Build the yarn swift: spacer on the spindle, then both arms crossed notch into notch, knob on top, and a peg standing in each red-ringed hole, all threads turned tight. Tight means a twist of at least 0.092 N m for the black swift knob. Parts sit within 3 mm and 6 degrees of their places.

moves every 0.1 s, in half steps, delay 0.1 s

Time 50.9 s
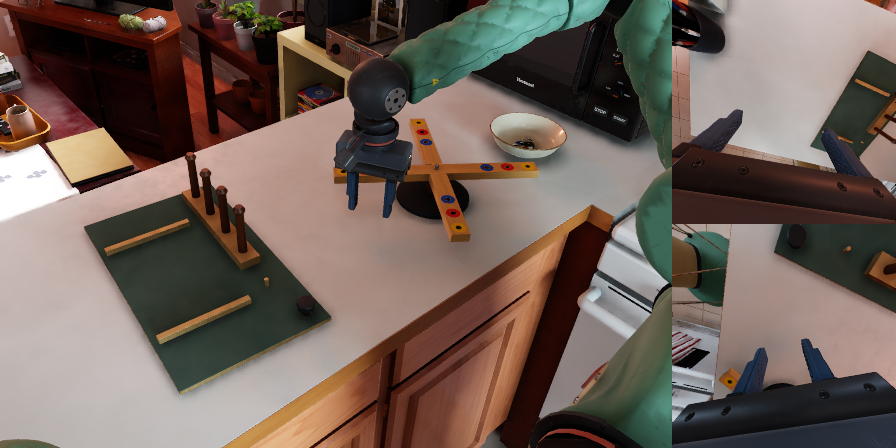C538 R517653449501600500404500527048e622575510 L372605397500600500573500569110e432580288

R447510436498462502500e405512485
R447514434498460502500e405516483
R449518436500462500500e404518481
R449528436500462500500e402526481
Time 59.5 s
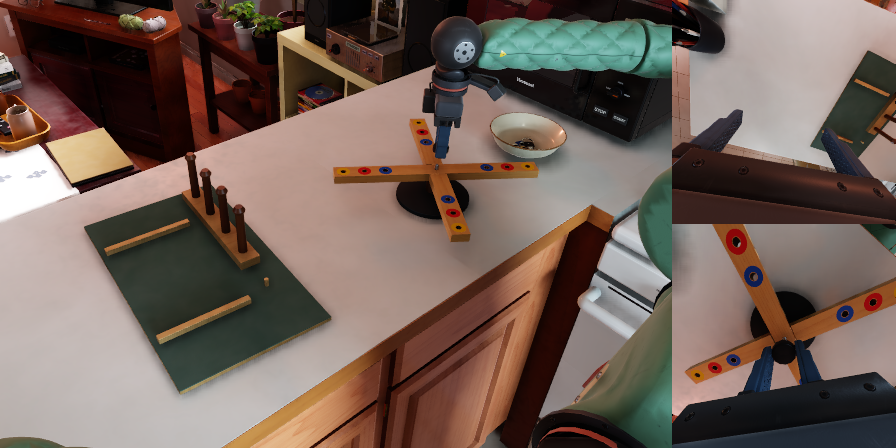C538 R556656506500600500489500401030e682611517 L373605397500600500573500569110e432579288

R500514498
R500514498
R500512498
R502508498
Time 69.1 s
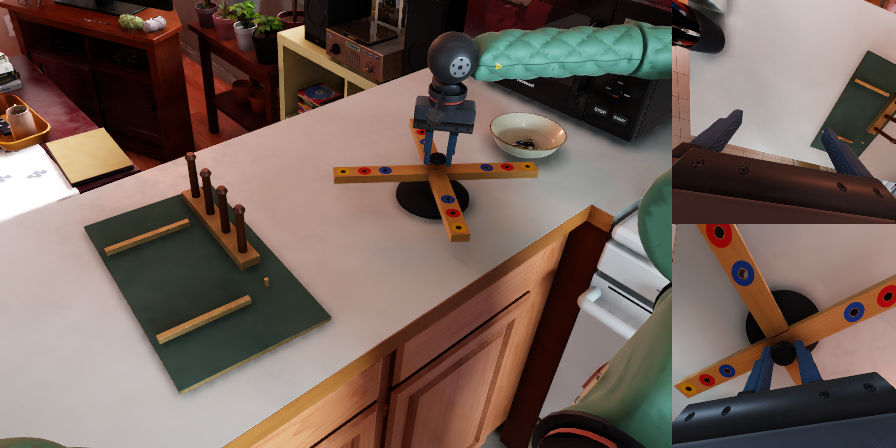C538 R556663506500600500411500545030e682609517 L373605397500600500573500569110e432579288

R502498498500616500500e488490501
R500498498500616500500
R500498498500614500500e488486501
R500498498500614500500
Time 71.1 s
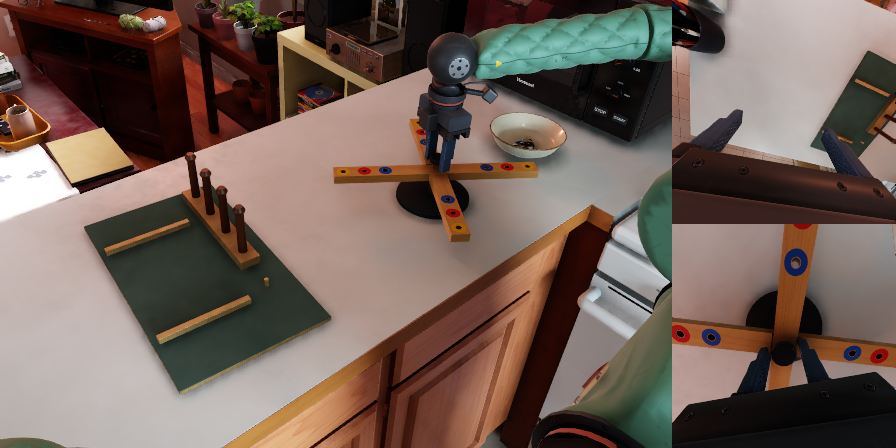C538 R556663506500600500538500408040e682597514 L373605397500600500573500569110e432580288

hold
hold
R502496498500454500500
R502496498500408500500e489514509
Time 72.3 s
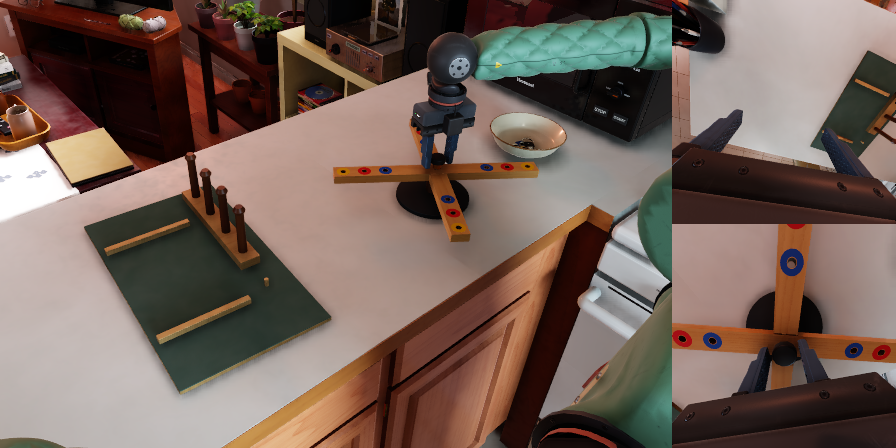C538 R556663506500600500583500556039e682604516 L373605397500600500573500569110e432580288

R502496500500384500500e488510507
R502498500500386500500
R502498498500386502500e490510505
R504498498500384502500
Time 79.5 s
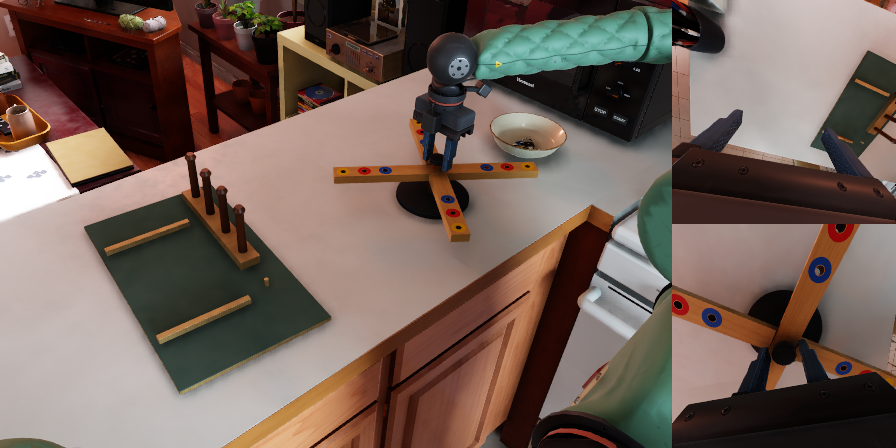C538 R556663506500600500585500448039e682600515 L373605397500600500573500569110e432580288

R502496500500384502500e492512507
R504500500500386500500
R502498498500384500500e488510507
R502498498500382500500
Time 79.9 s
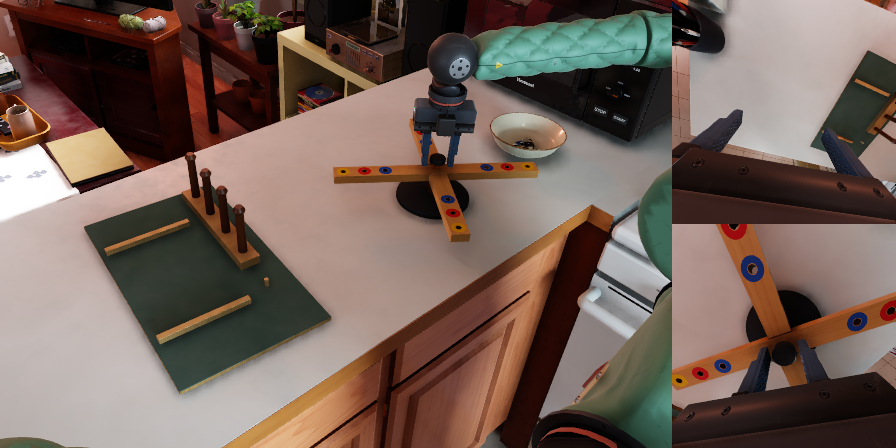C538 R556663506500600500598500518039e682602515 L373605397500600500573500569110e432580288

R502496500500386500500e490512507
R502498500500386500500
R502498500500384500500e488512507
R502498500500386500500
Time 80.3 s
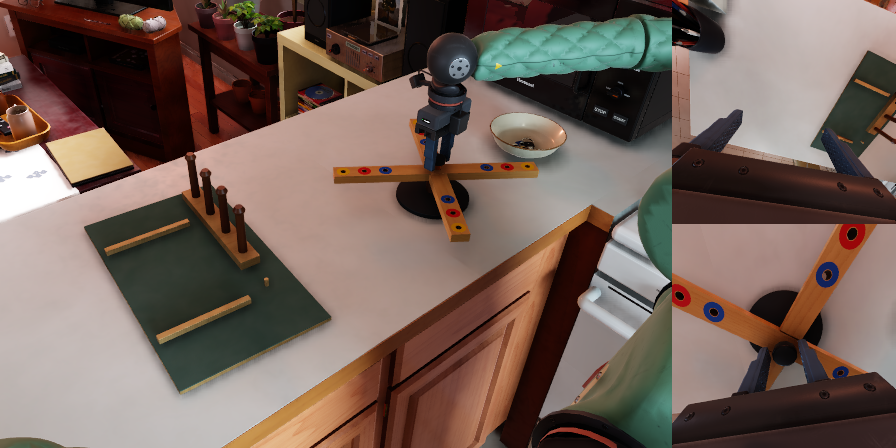C538 R556663506500600500544500590039e682605516 L373605397500600500573500569110e432580288

R504498498500386500500e490508505
R502498498500386500500
R502496498500386500500e486506505
R502496500500386500500
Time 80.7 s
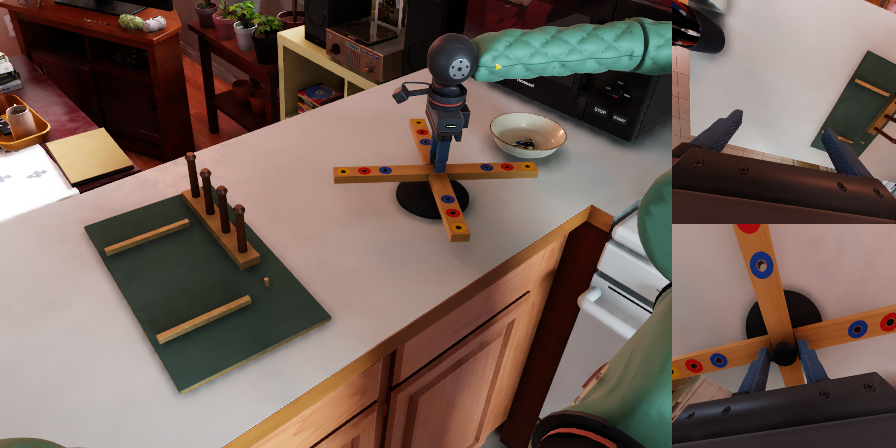C538 R556663506500600500473500596039e682607516 L373605397500600500573500569110e432580288

R502498500500386500500
R502500500498384500500e488514507
R502498498498384500500
R502496498500384500500e488506505
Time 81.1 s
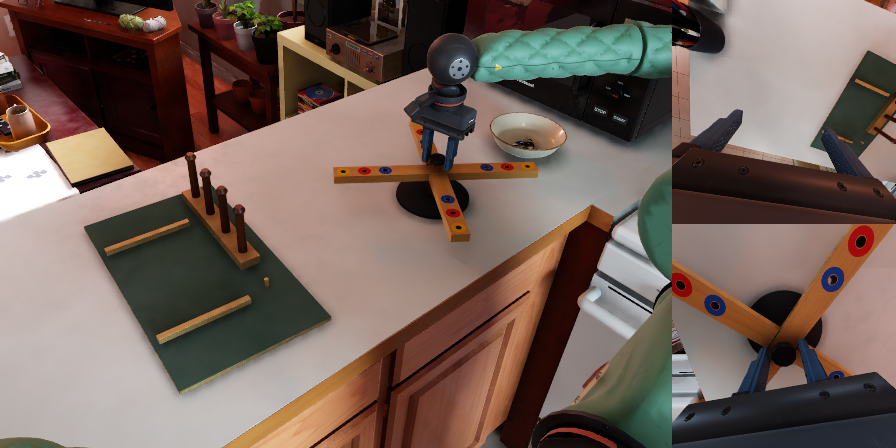C538 R556663506500600500411500545039e682609517 L373605397500600500573500569110e432579288

R502498498500384500500
R502498498500384500500e486506505
R502498500500386500500
R502496500500382500500
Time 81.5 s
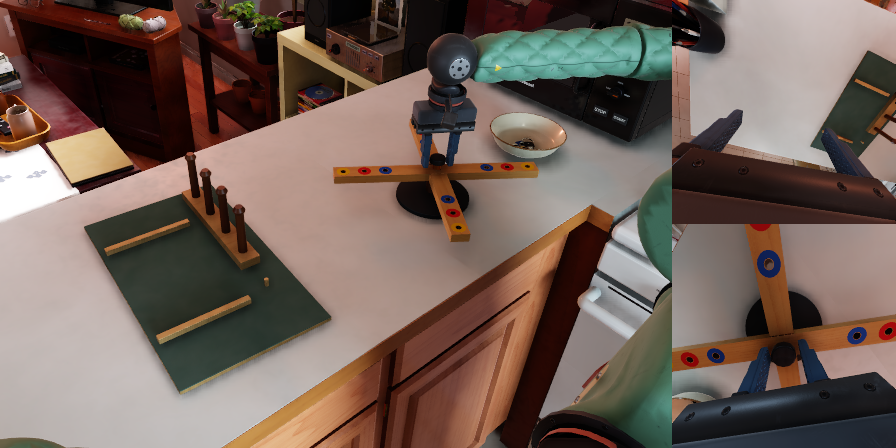C538 R556663506500600500407500464039e682611517 L373605397500600500573500569110e432580288

R502498500500386500500e486508505
R502498500500386500500
R502496498500384500500e488506505
R502498498500392500500
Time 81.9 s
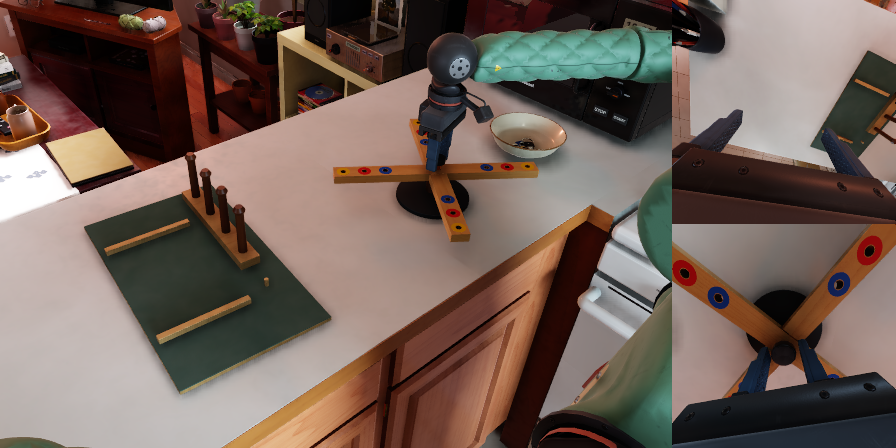C538 R556663506500600500464500407039e682613518 L373605397500600500573500569110e432580288

R502498498500430500500
R502498500500472500500
hold
R502498500500500500486
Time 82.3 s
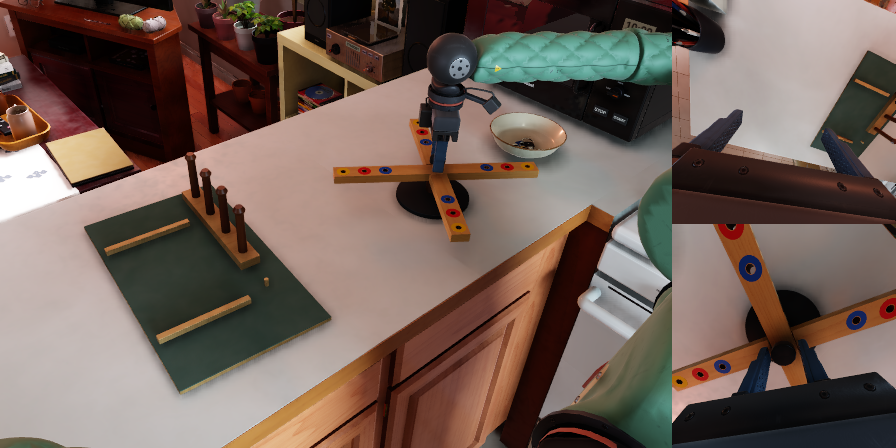C538 R556663506500600500495500400039e682614518 L373605397500600500573500569110e432580288

hold
hold
hold
hold
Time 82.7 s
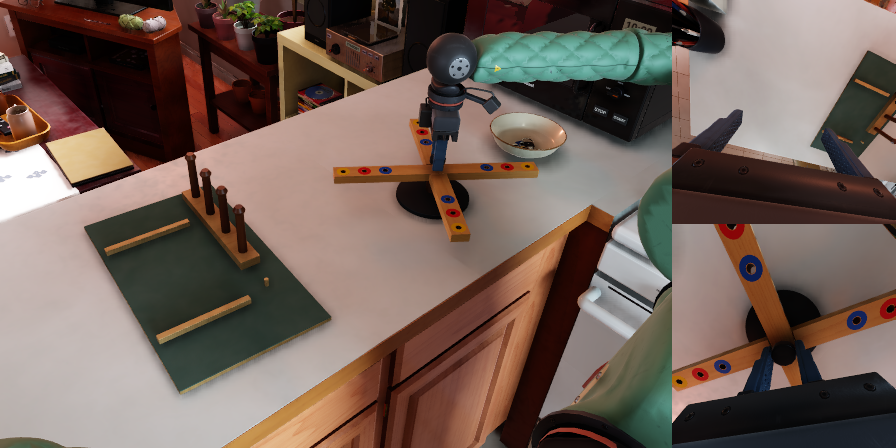C538 R556663506500600500494500400030e682614518 L373605397500600500573500569110e432580288

hold
R502498498500542502494e490492501
R502498498500584502500
R502498498500602500500
R502498498500604500500e490494503
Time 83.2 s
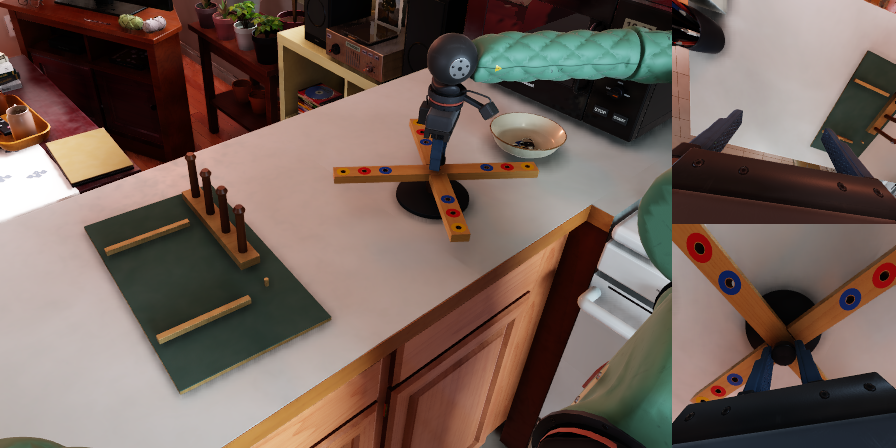C538 R556663506500600500450500413030e682613518 L373605397500600500573500569110e432580288

R502498498500606500500
R502498498500602500500
R502498498500604500500e488490501
R502498498500606500500
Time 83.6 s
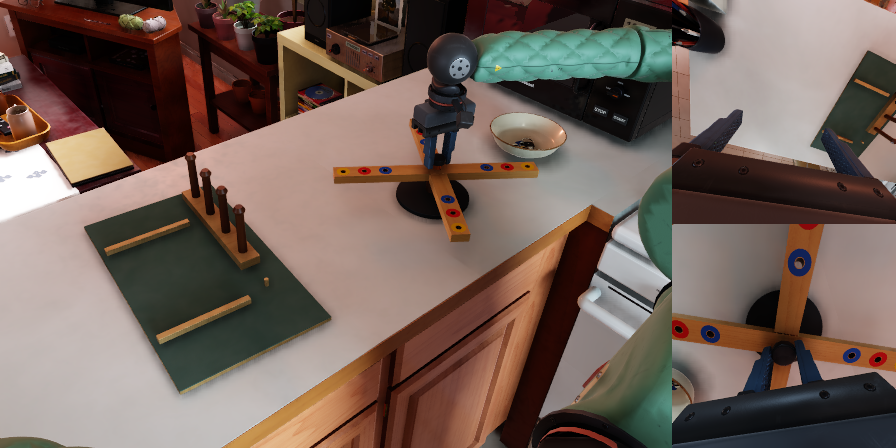C538 R556664506500600500402500480030e682611517 L373605397500600500573500569110e432580288

R502498496500604500500
R502498496500606500500e492494503
R502498496500606500500
R502498496500604500500e488488501
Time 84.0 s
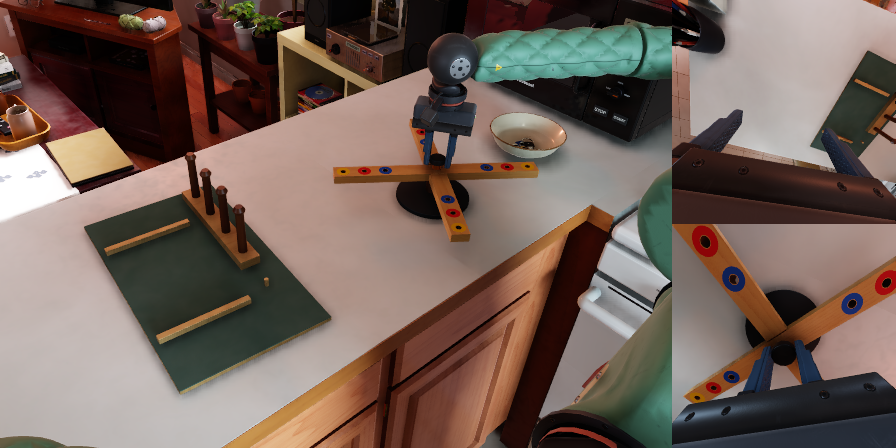C538 R556664506500600500415500553030e682609517 L373605397500600500573500569110e432580288

R500498498500602500500
R500498498500604500500
R500498498500604500500e488492503
R500498498500604500500
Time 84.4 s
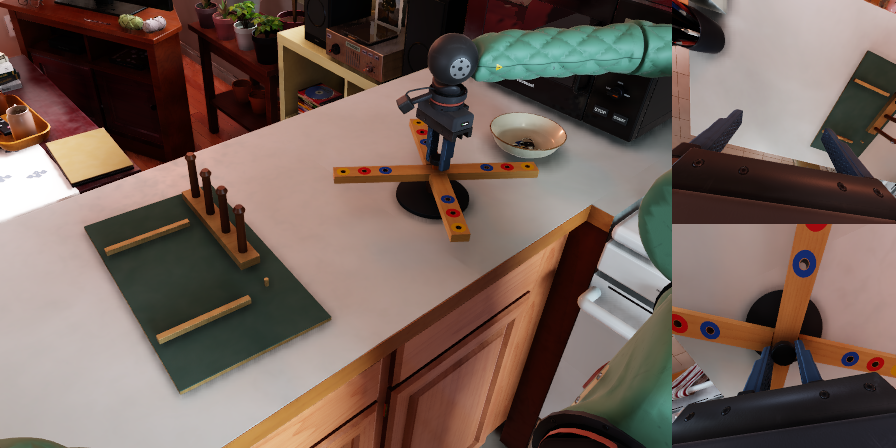C538 R556664506500600500474500597030e682608517 L373604397500600500573500569110e432580288

R500498498500604500500e488486501
R500498498500604500500
R500498498500604500500
R500498498500600500500e488490501
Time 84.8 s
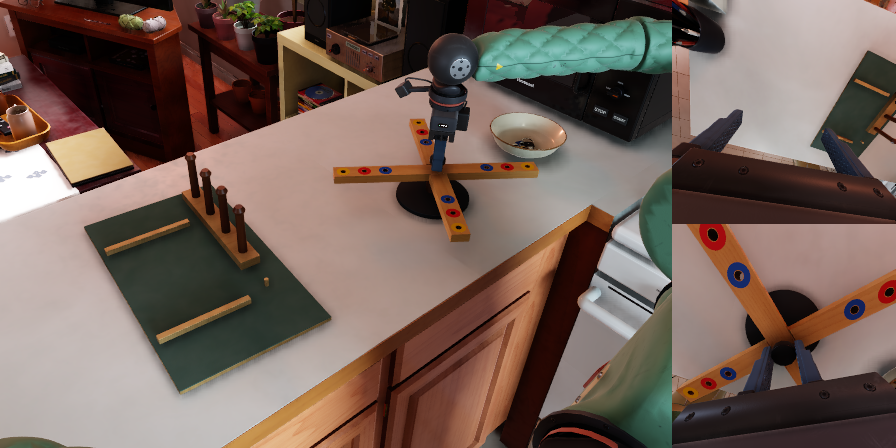C538 R556664506500600500539500592030e682606516 L373605397500600500573500569110e432580288

R500498498500564500500
hold
hold
R500498500500500500500
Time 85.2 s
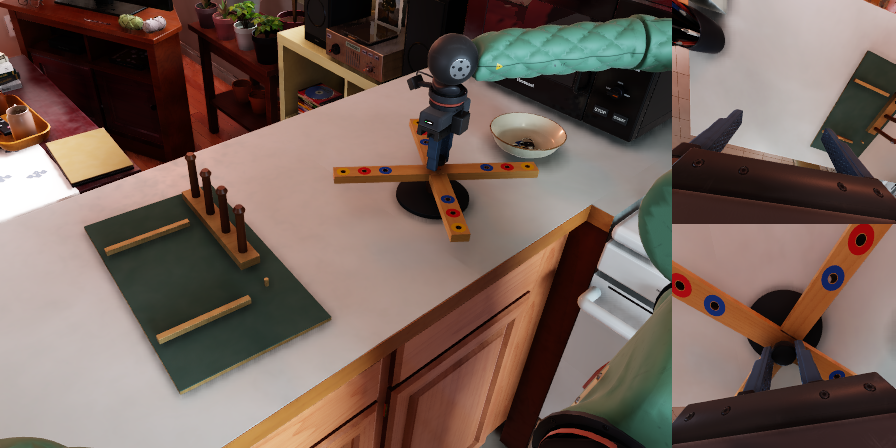C538 R556664506500600500563500578030e682604516 L373605397500600500573500569110e432580288

hold
R500498500500506500500
R500498500500544500500
R500498500500588500500e486488501
R500498500500610500500
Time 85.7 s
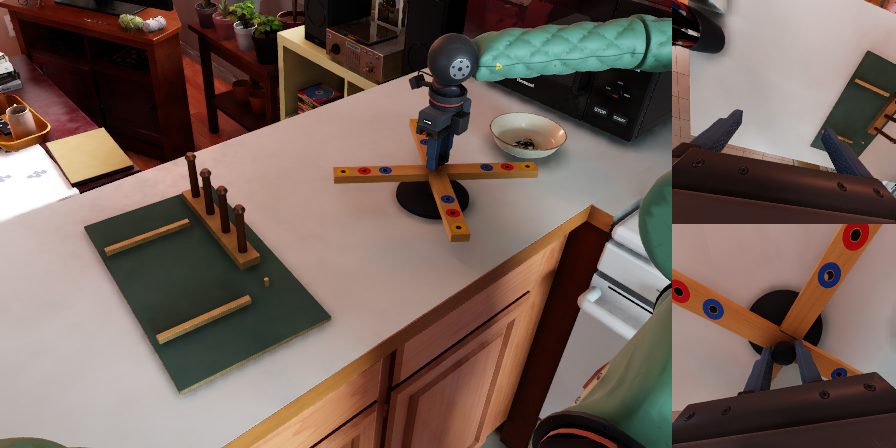C538 R556664506500600500578500563030e682604516 L373605397500600500573500569110e432580288

R500498500500608500500
R500498500500570500500
R500498500500526500500
hold
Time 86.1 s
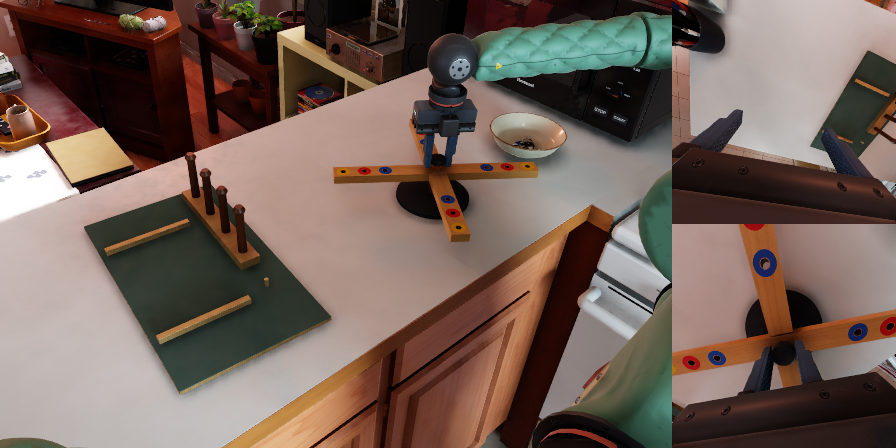C538 R556664506500600500600500506030e682603515 L373605397500600500573500569110e432580288

hold
R502498500500544500500e488490501
R502498500500590500500
R502498500500614500500e488482499
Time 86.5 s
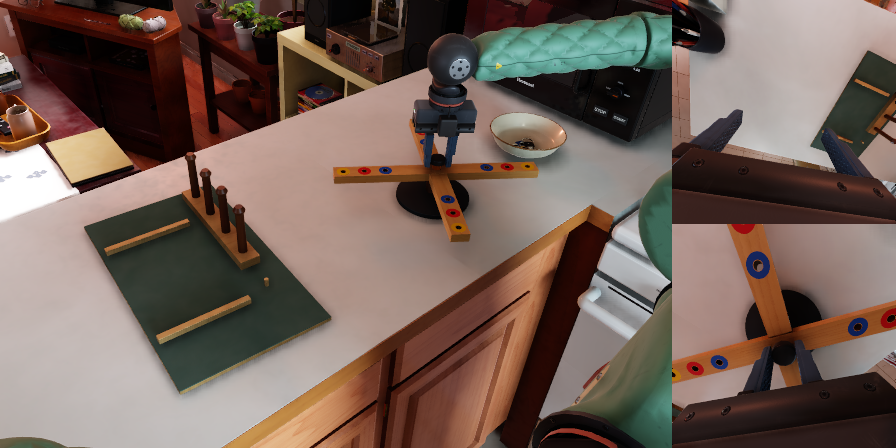C538 R556664506500600500597500475030e682601515 L373605397500600500573500569110e432580288

R502498500500608500500
R502498500500570500500
hold
hold
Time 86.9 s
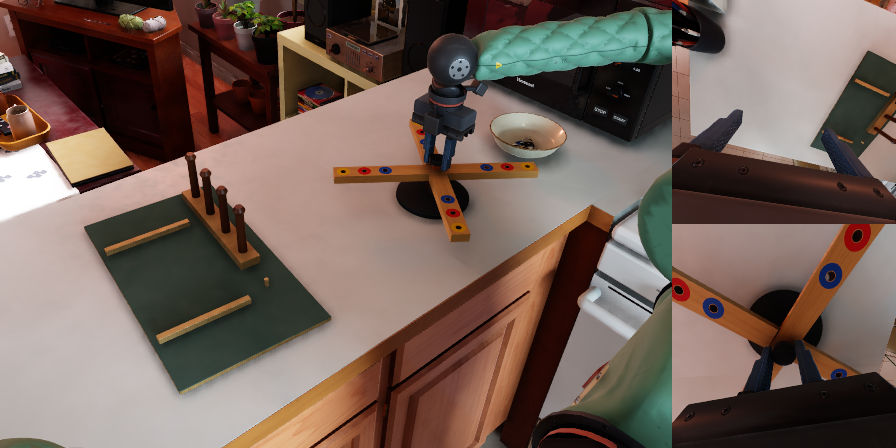C538 R556664506500600500572500431030e682599514 L373605397500600500573500569110e432580288

hold
R502498500500546500500
R502498500500584500500e486488501
R502498500500568500500
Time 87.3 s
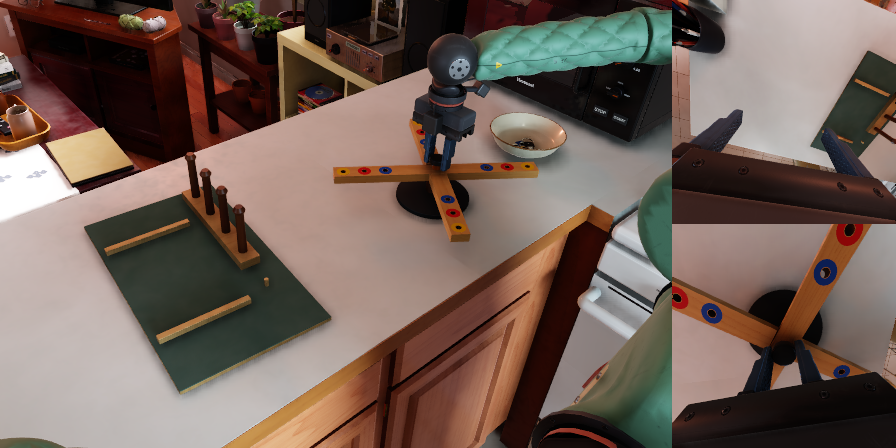C538 R556664506500600500549500413030e682599514 L373605397500600500573500569110e432580288

R502498498500528500500
hold
hold
R502498498500500500510
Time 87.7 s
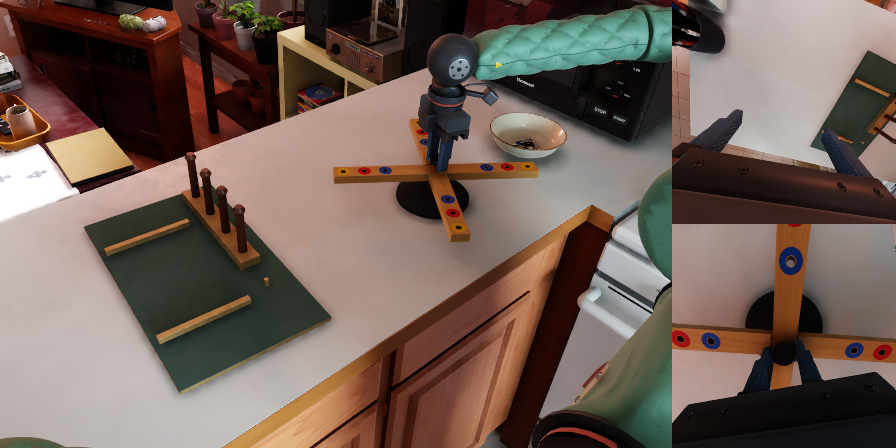C538 R556664506500600500538500407030e682598514 L373605397500600500573500569110e432580288

R502498498500500500509
hold
hold
hold
hold
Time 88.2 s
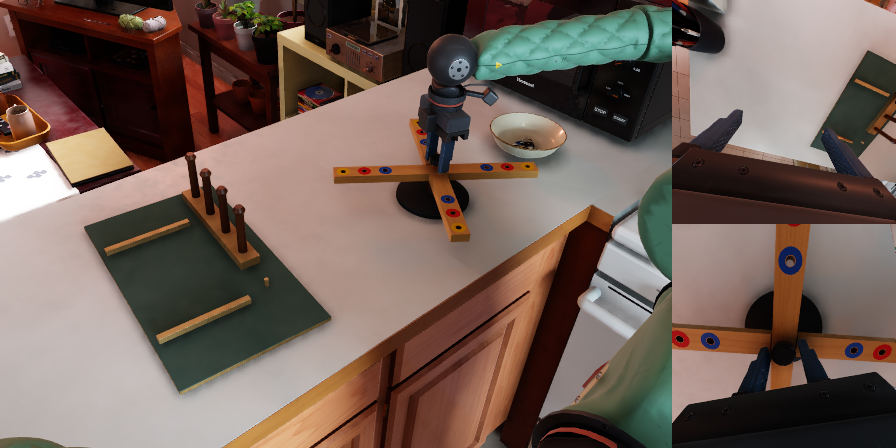C538 R556664506500600500538500407039e682598514 L373605397500600500573500569110e432580288

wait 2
R504498500500454500500
R504498500500408500500e488512507
R502498500500386500500
R502496500500382500500e488512507
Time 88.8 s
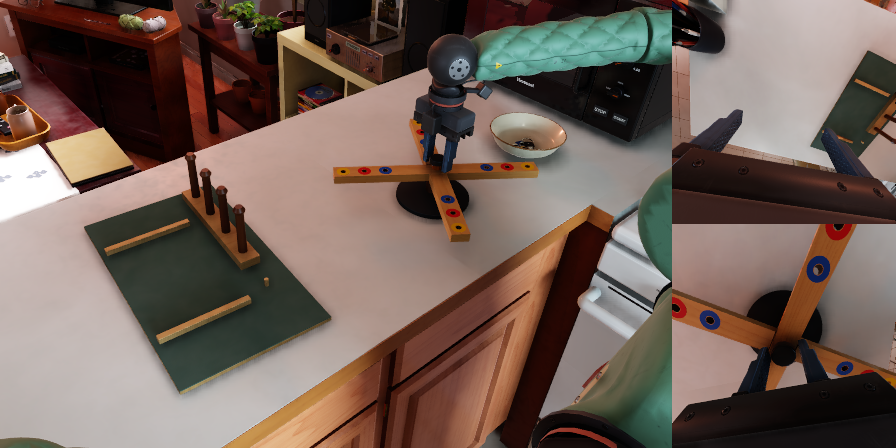C538 R556664506500600500579500439039e682600515 L373605397500600500573500569110e432580288

R502498498500384500500
R502498498500384500500e488512507
R502498498500384500500
R502496500500384500500e490510507
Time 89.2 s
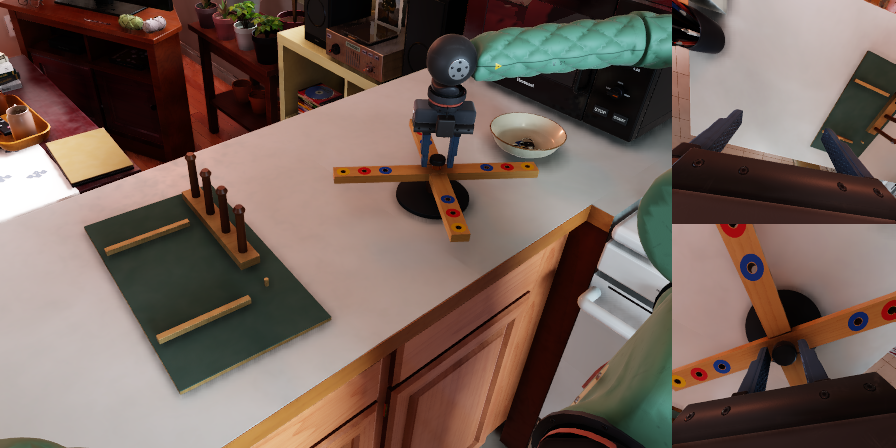C538 R556664506501600500596499527039e682603515 L373605397500600500573500569110e432580288

R502498500500386500500
R502498500500390502500e488508505
R504500500500432500500
R502496500500474500500
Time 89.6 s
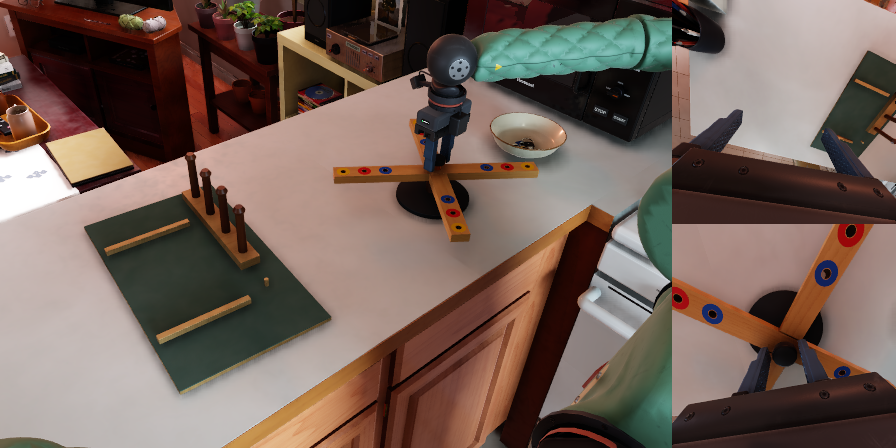C538 R556664506500600500562500578039e682604516 L373605397500600500573500569110e432580288

R502496498
R502498498500500500486
hold
hold
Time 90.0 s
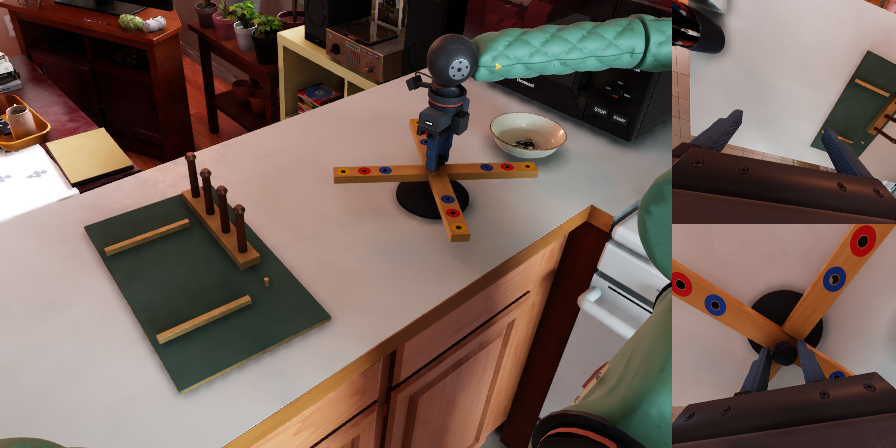C538 R556664506500600500562500579030e682604516 L373605397500600500573500569110e432580288

hold
hold
R502498498500500502494
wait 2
R502498498500546500500
R502498498500592500500e490494503
R502498498500616500500
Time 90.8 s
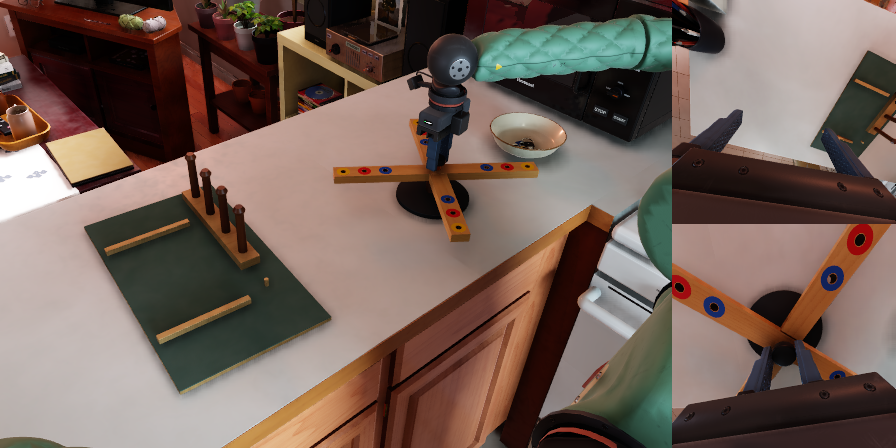C538 R556664506500600500577500564030e682604516 L373605397500600500573500569110e432580288

R502498498500610500500e488486501
R502498498500570502500
R502498498500526500500
hold
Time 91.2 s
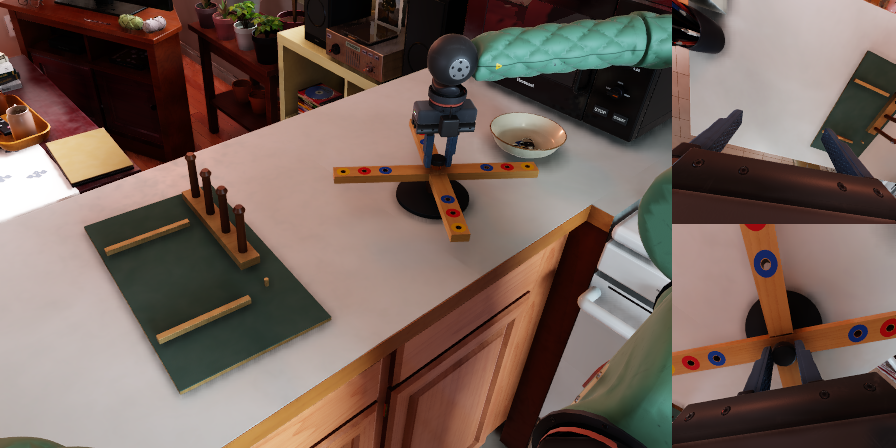C538 R556664506500600500600500508030e682602515 L373605397500600500573500569110e432579288

hold
R502498498500546500500
R502498498500592500500e488490501
R502498498500614502500
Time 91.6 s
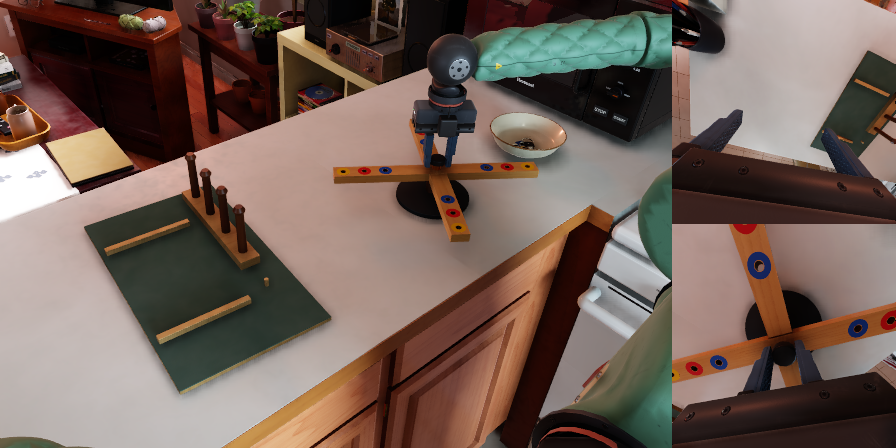C538 R556664506500600500597500476030e682601515 L373605397500600500573500569110e432580288

R502498498500608500500e486484499
R502498498500570500500
R502498498500526502500
hold
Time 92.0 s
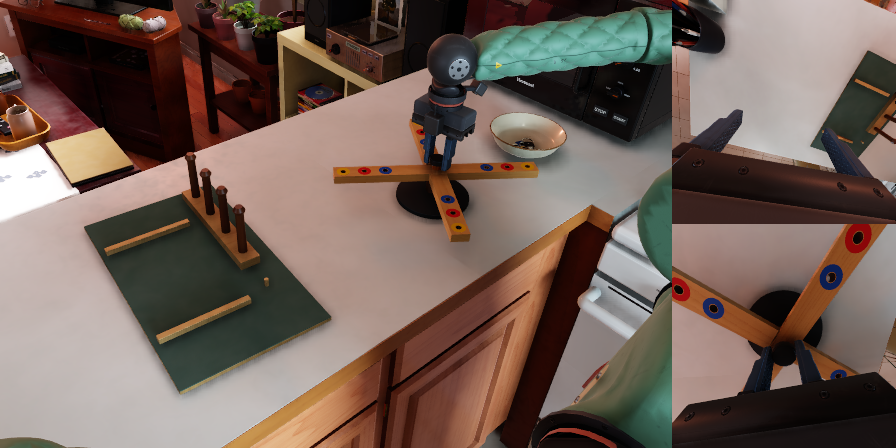C538 R556664506500600500573500431030e682599514 L373605397500600500573500569110e432580288

hold
R502498498500522500500
R502498498500546500500
R502498498500558500500
